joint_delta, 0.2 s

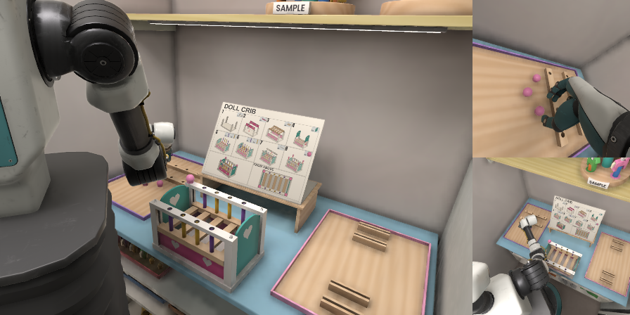R joints 25 9 66 12 -54 -7, 579 -304 69, 0 0 -100, 100 3 0, 38, tips 14 20 124, 24 73 125, 6 73 125, -10 40 66, -22 39 59. Torso joints 440. Base. Camera -514 -205 601, 85 -34 -40, -35 -94 3

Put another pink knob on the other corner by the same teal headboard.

R504500486507509488500t500500500i500500500m500500500r500500500l501500500 B500500500
